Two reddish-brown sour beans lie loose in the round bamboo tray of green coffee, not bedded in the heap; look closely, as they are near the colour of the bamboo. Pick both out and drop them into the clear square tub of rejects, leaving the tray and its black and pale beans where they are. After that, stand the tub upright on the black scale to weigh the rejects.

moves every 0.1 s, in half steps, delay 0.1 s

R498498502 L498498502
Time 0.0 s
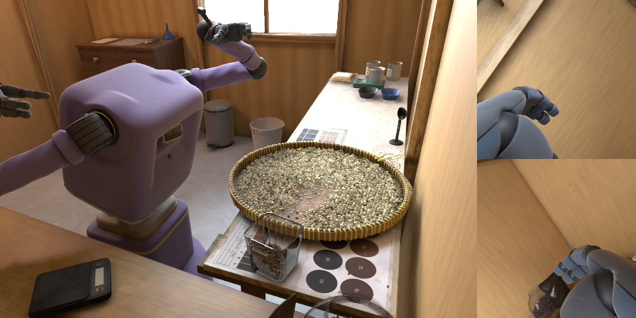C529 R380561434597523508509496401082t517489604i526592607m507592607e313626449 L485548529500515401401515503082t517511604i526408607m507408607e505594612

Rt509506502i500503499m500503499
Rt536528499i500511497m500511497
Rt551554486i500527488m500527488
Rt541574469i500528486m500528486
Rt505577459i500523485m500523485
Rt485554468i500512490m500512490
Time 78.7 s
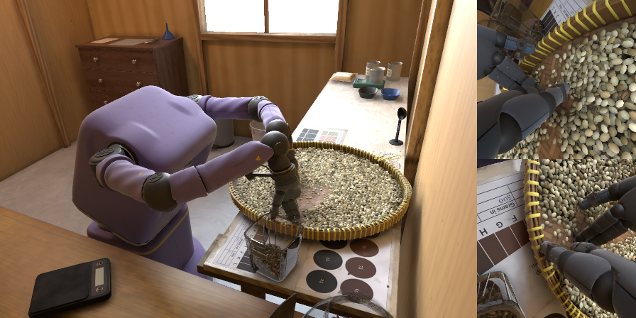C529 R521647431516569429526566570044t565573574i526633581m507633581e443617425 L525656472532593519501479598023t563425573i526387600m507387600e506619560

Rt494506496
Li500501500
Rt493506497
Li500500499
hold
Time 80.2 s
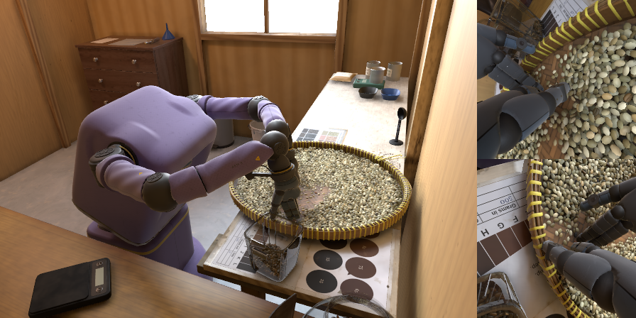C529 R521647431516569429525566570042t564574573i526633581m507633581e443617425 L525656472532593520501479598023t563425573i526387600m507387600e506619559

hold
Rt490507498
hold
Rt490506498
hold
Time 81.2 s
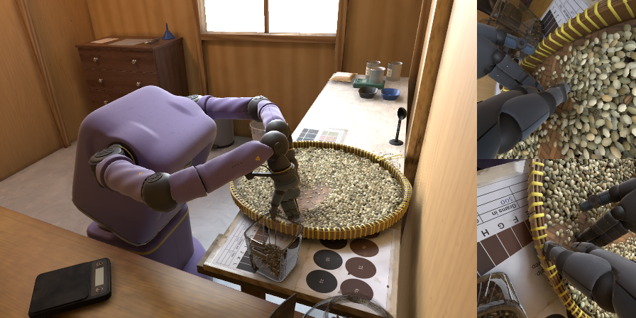C529 R521647431516569429525566570042t562575573i526633581m507633581e443617425 L525656472532593520501479598023t563425573i526387600m507387600e506619559

hold
hold
hold
Rt492505499
hold
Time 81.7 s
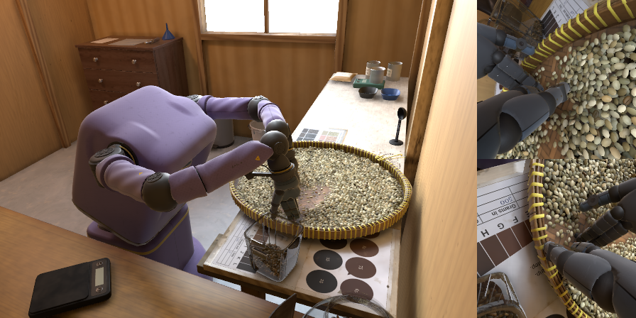C529 R521647431516569429525566571041t561575573i526633581m507633581e443617425 L525656472532593520501479598023t563425573i526387600m507387600e506619559

hold
hold
Rt493504499 Li500499500
hold
Rt494504499
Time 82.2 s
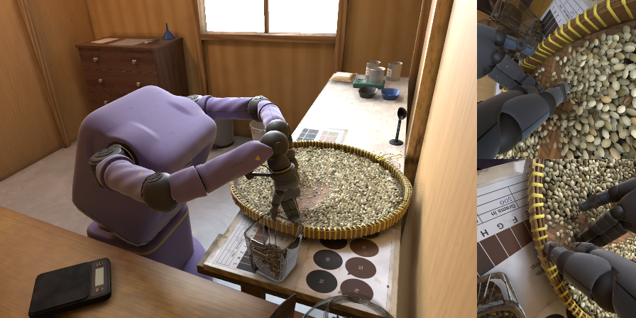C529 R521647431516569429525566571041t561575574i526633581m507633581e443617425 L525656472532593520501479598023t563425573i526387600m507387600e506619559

hold
hold
Rt495503499
Li500501500
hold
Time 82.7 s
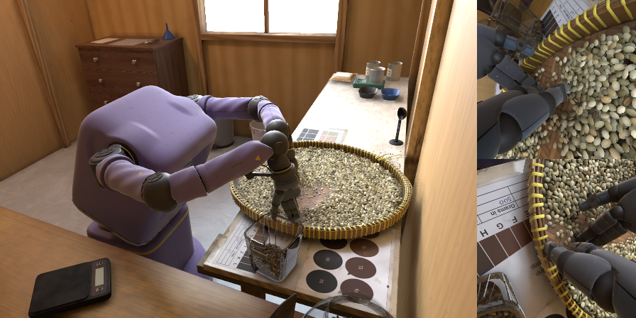C529 R521647431516569429526566571041t561575574i526633581m507633581e443617425 L525656472532593520501479598023t563425573i526386600m507386600e506619559

hold
hold
hold
hold
Rt496503499
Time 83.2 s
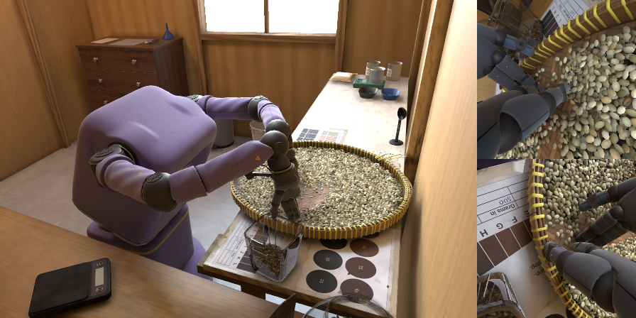C529 R521647431516569429526566571041t561575573i526633581m507633581e443617425 L525656472532593520501479598023t563425573i526387600m507387600e506619559

hold
hold
hold
hold
hold
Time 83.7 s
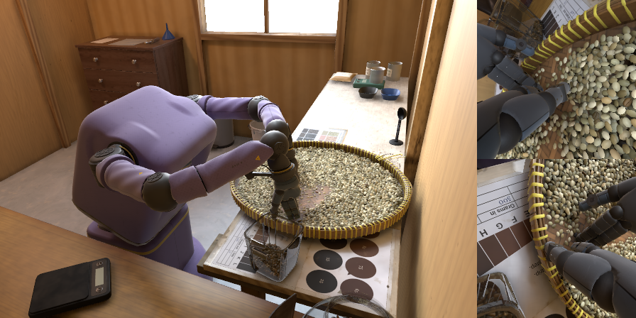C529 R521647431516569429526566570041t561575573i526633581m507633581e443617425 L525656472532593520501479598023t563425573i526387600m507387600e506619559

Rt497502500
hold
hold
Rt498501500
Li500499500
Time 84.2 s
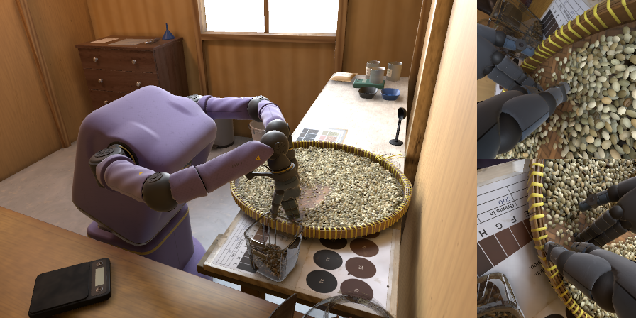C529 R521647431516569429526566571041t561575573i526633581m507633581e443617425 L525656472532593520501479598023t563425573i526387600m507387600e506619559

hold
hold
Rt498501500
hold
hold
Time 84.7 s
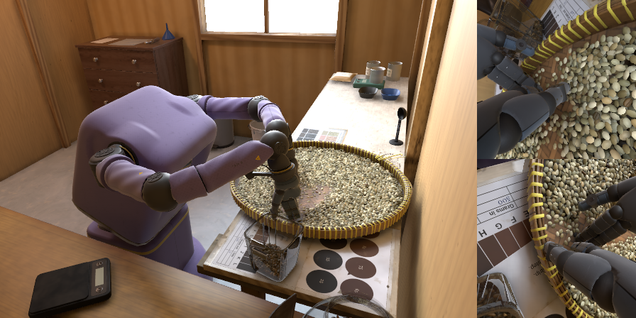C529 R521647431516569429526566570042t561575573i526633581m507633581e443617425 L525656472532593520501479598023t563425573i526386600m507386600e506619560

Rt499501500
Li500501500
Rt499500501
hold
hold
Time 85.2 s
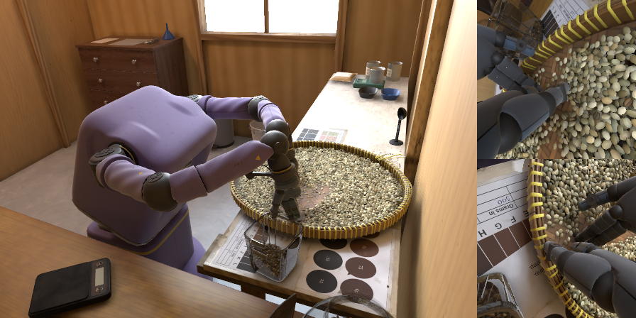C529 R521647431516569429526566570042t562575573i526633581m507633581e443617425 L525656472532593520501479598023t563425573i526387600m507387600e506619560

hold
hold
hold
Rt499500501
hold
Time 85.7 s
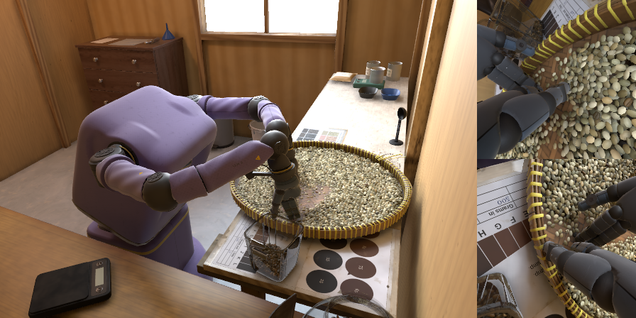C529 R521647431516569429526566570042t562575574i526633581m507633581e443617425 L525656472532593520501479598023t563425573i526387600m507387600e506619560

hold
hold
Rt499499501
hold
hold
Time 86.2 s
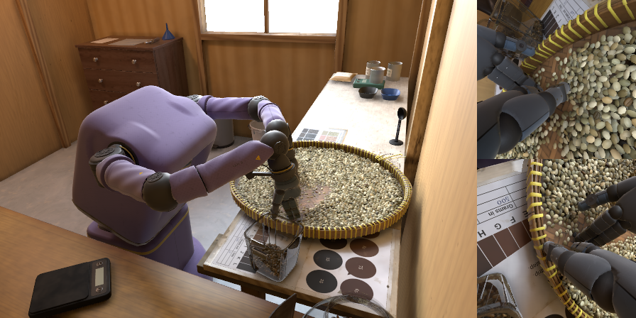C529 R521647431516569429526566570042t562575574i526633581m507633581e443617425 L525656472532593520501479598023t563425573i526387600m507387600e506619559

R503512494495502508500
R507508495496504518500 L500500500
R509500495498504522500t499500501 L502498502500502500500
R508494497498504520500 L502498502
R504494502499502512500t500501500 L502498502500502500500
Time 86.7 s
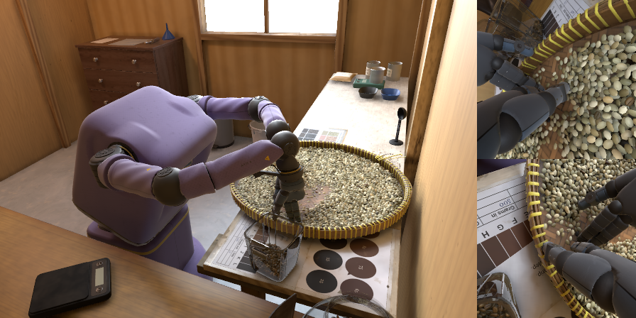C529 R522648430505571429519569570043t562574574i526633581m507633581e448616431 L526656472532593519502479598023t563425573i526387600m507387600e506619560

R498502504 L500498502500504500500
R496506502
R498508502t500500499
hold
Rt499501499
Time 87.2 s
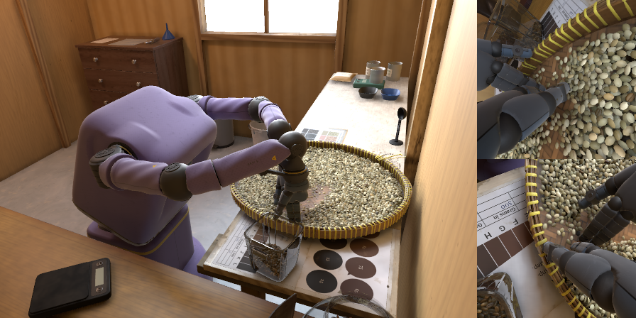C529 R523648430501570429516570570042t562575574i526633581m507633581e451616434 L526656472532593519504479598023t563425573i526387600m507387600e506619560

Rt500500499
hold
Li500500501
hold
Rt499501500m500499501 L498500502
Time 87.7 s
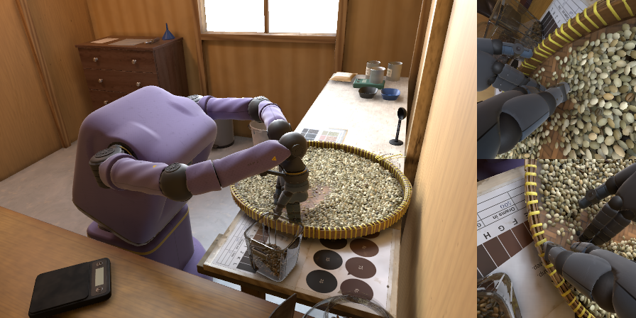C529 R523649430501571429516570570043t563574573i526633581m507633581e451616434 L526656472532593519504479598023t563425573i526387600m507387600e506619560

hold
Li500500499
Rt499501500 L500500502
hold
hold
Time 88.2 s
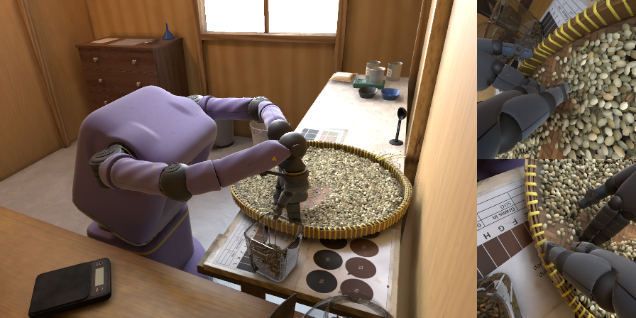C529 R523649430500571429516570570042t562574573i526632581m507632581e451616434 L526657472532593518504479598023t563425573i526387600m507387600e506619560

hold
hold
hold
hold
hold
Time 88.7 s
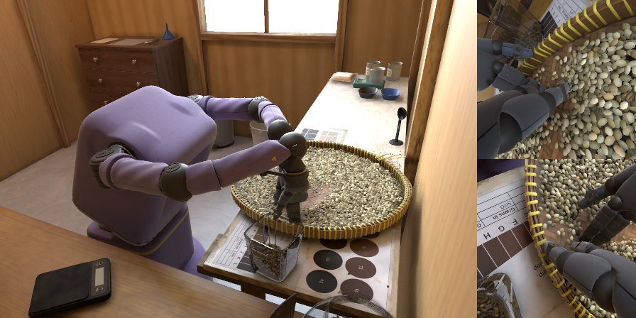C529 R523649430500571429516570570042t562574574i526632581m507632581e451616434 L526657472532593518504479598023t563425573i526387600m507387600e506619560

hold
hold
hold
hold
hold
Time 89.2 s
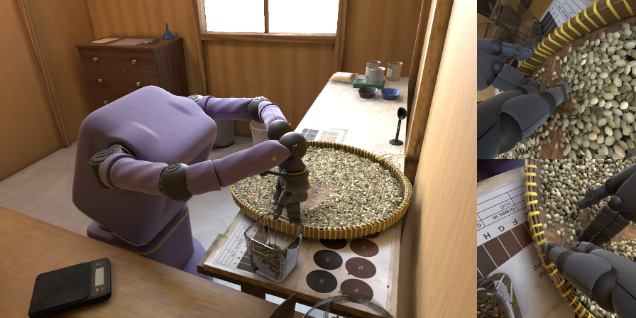C529 R523649430500571429516570570042t562574574i526632581m507632581e451616434 L526657472532593518504479598023t563425573i526387600m507387600e506619560

Li500500501
hold
hold
Li500501500
Rt499500501m500499500
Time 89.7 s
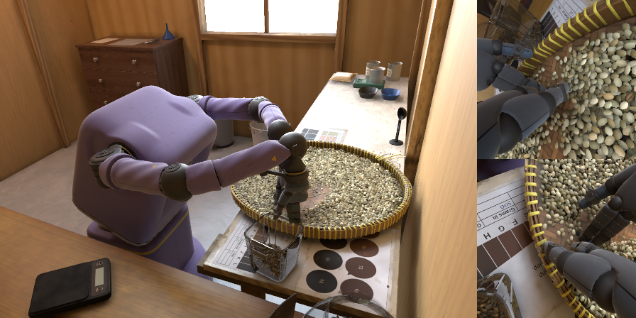C529 R523649430500571429516570570042t562574574i526632582m507632582e451616434 L526657472532593518504479598023t563425573i526386600m507386600e506619560

Rm500500499
hold
hold
hold
Rm500499500
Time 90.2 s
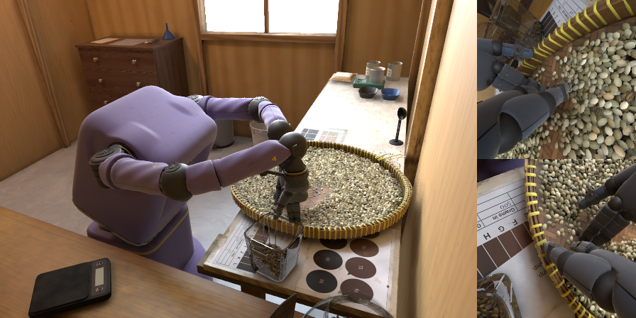C529 R523649430500571429516570570042t562574574i526632581m507632581e451616434 L526657472532593518504479598023t563425573i526387600m507387600e506619560

hold
hold
Rt500501500
hold
hold
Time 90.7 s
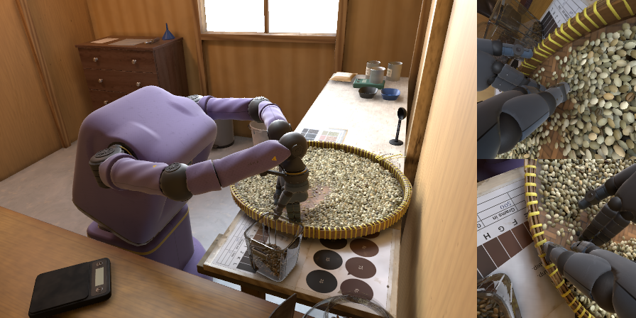C529 R523649430500571429516570570042t562574574i526632581m507632581e451616434 L526657472532593518504479598023t563425573i526387600m507387600e506619560

Rt497502499
Rt498502499
Rt499501500
Rt500499500
Rt500499500
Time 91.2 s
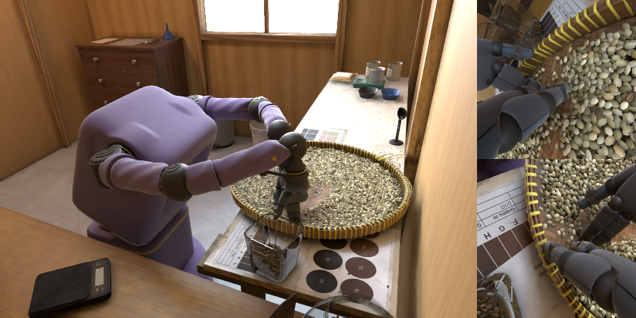C529 R523649430500571429516570570041t562575574i526632581m507632581e451616434 L526657472532593518504479598023t563425573i526387600m507387600e506619560

Rt499500500
Rt500499500
hold
Rt500500501m500500501
Rt499501500
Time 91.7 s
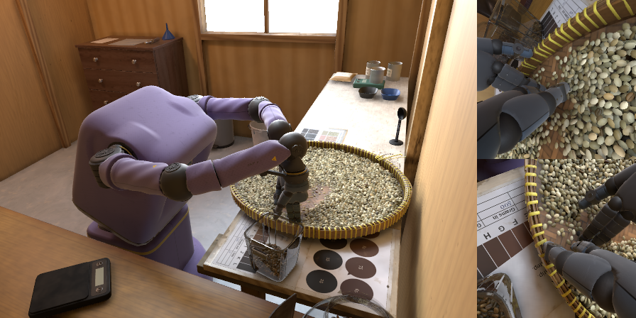C529 R523649430500571429516570570043t563574573i526632581m507632581e451616434 L526657472532593518504479598023t563425573i526387600m507387600e506619560

hold
hold
hold
Rt499501500
hold
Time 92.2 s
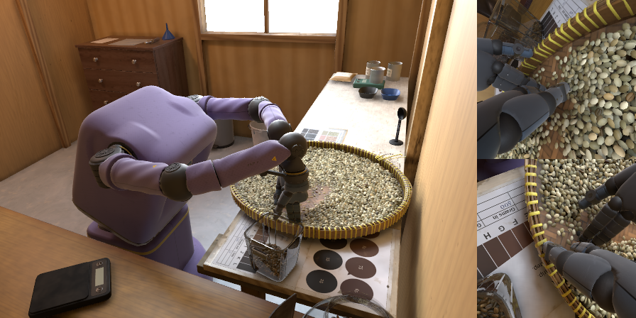C529 R523649430500571429516570570043t563574574i526632581m507632581e451616434 L526657472532593518504479598023t563425573i526387600m507387600e506619560

hold
hold
hold
hold
Li500501501
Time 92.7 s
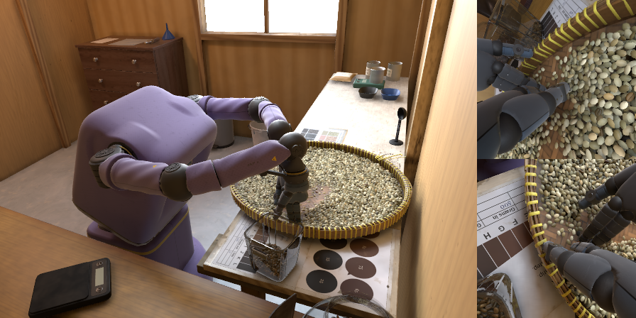C529 R523649430500571429516570570042t563574574i526632581m507632581e451616434 L526657472532593518504479598023t563425573i526387600m507387600e506619560

hold
hold
hold
hold
Rt498501500
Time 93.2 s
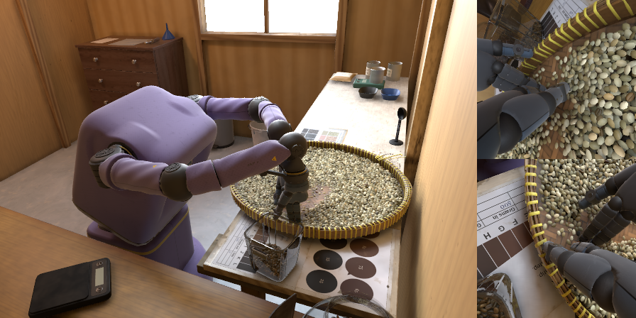C529 R523649430500571429516570570042t563574574i526632581m507632581e451616434 L526657472532593518504479598023t563425573i526387600m507387600e506619560

hold
hold
hold
hold
hold
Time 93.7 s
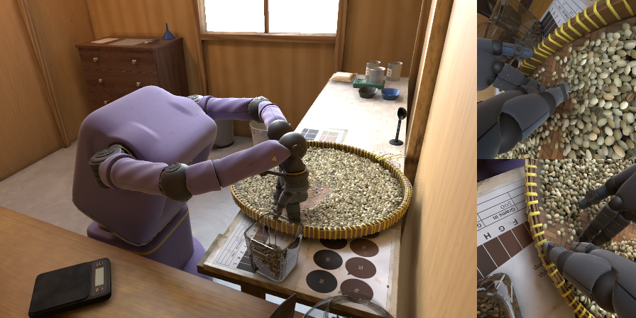C529 R523649430500571429516570570042t562574574i526632581m507632581e451616434 L526657472532593518504479598023t563425573i526387600m507387600e506619560

hold
Rm500499500
Rm500499500
hold
hold
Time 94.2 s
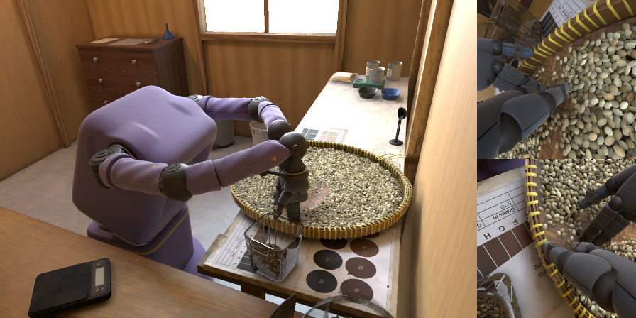C529 R523649430500571429516570570042t562574574i526632581m507632581e451616434 L526657472532593518504479598023t563425573i526387600m507387600e506619560

hold
hold
hold
hold
Li500502500
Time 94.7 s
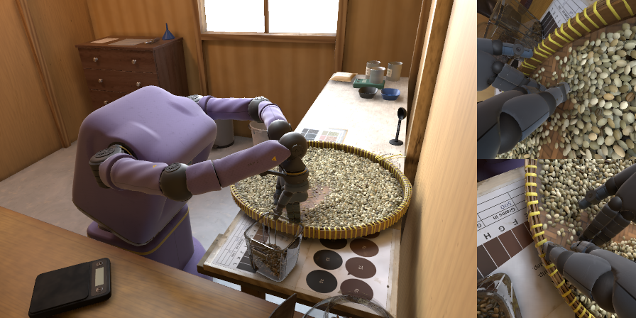C529 R523649430500571429516570570042t562574574i526632581m507632581e451616434 L526657472532593518504479598023t563425573i526387600m507387600e506619560

hold
hold
Rt499501499
hold
hold
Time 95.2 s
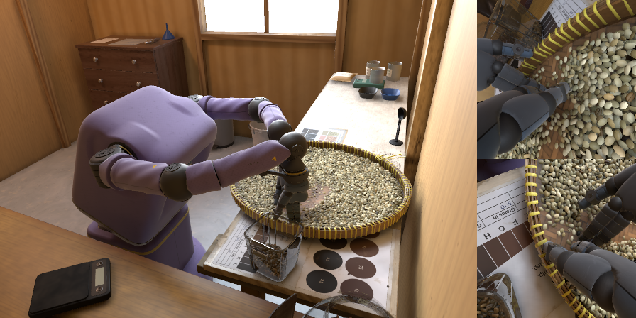C529 R523649430500571429516570570042t562574574i526632581m507632581e451616434 L526657472532593518504479598023t563425573i526387600m507387600e506619560

Li500501501
hold
hold
Rt498502500
hold
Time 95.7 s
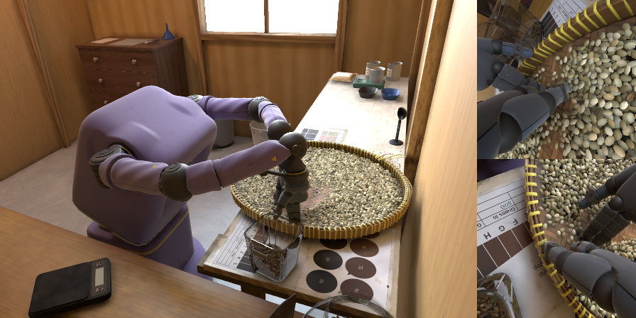C529 R523649430500571429516570570042t563574573i526632581m507632581e451616434 L526657472532593518504479598023t563425573i526387600m507387600e506619560

Rm500500501
hold
hold
Rt499500500
hold
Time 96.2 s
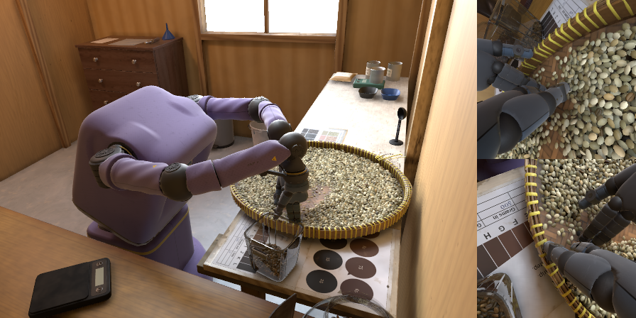C529 R523649430500571429516570570041t562575574i526632581m507632581e451616434 L526657472532593518504479598023t563425573i526387600m507387600e506619560

hold
hold
hold
hold
hold
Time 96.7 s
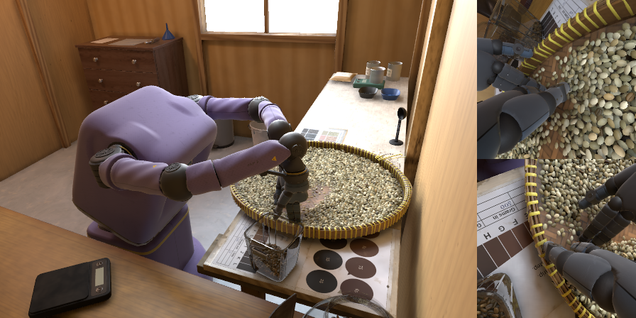C529 R523649430500571429516570570042t562574573i526632581m507632581e451616434 L526657472532593518504479598023t563425573i526387600m507387600e506619560

hold
hold
hold
Rm500499500
hold
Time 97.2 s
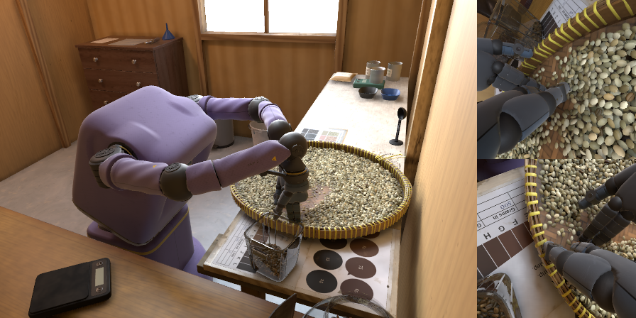C529 R523649430500571429516570570042t562574573i526632581m507632581e451616434 L526657472532593518504479598023t563425573i526387600m507387600e506619560

hold
Rm500499500
Rm500499500
hold
Rt498501501
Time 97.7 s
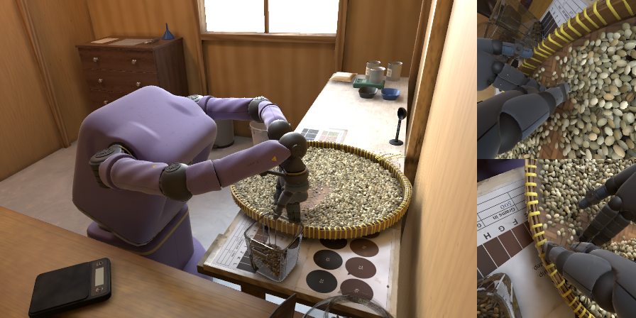C529 R523649430500571429516570570042t562574573i526632582m507632582e451616434 L526657472532593518504479598023t563425573i526387600m507387600e506619560

hold
hold
hold
hold
Rt499500500
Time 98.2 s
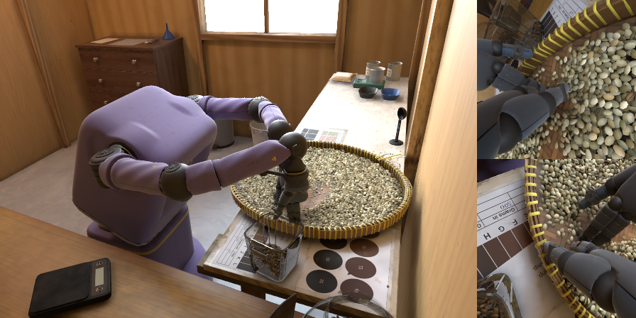C529 R523649430500571429516570570042t562575574i526632581m507632581e451616434 L526657472532593518504479598023t563425573i526387600m507387600e506619560

hold
hold
Rm500500499
Rt499501500
hold
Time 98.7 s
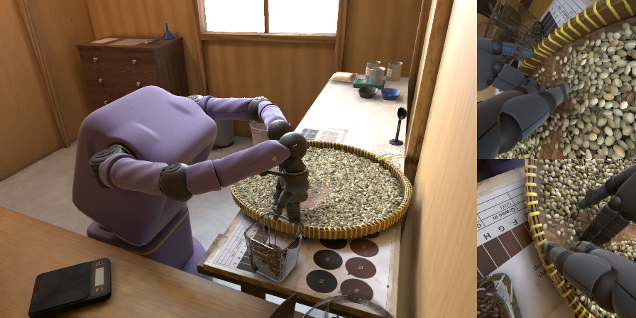C529 R523649430500571429516570570042t562574574i526632581m507632581e451616434 L526657472532593518504479598023t563425573i526387600m507387600e506619560

hold
hold
hold
Rm501500500
hold
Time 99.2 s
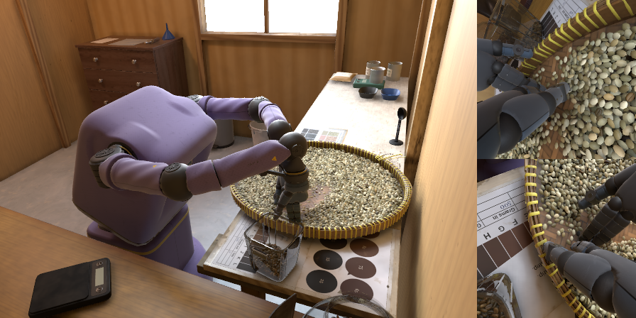C529 R523649430500571429516570570042t562575574i526632581m507632581e451616434 L526657472532593518504479598023t563425573i526387600m507387600e506619560

hold
hold
hold
hold
hold
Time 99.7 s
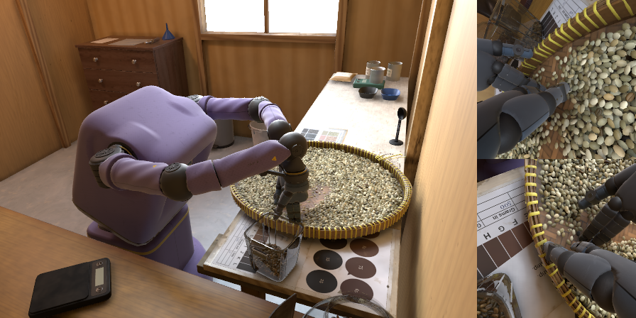C529 R523649430500571429516570570042t562575574i526632581m507632581e451616434 L526657472532593518504479598023t563425573i526387600m507387600e506619560

hold
Rt500500499
hold
Rm500499501
hold
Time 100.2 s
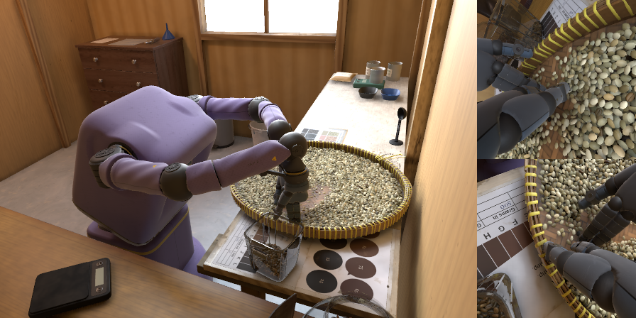C529 R523649430500571429516570570042t562574574i526632581m507632581e451616434 L526657472532593518504479598023t563425573i526387600m507387600e506619560

Rt499501500
hold
hold
hold
hold
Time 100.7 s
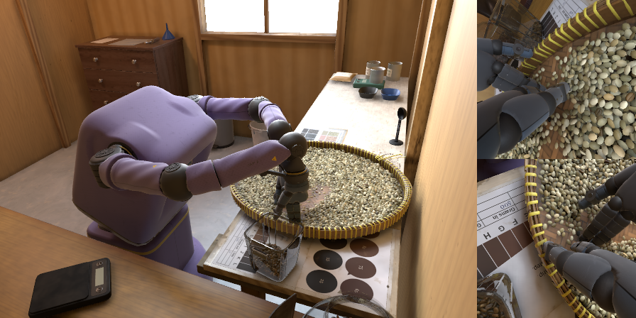C529 R523649430500571429516570570042t563574574i526632581m507632581e451616434 L526657472532593518504479598023t563425573i526387600m507387600e506619560

hold
hold
hold
hold
hold
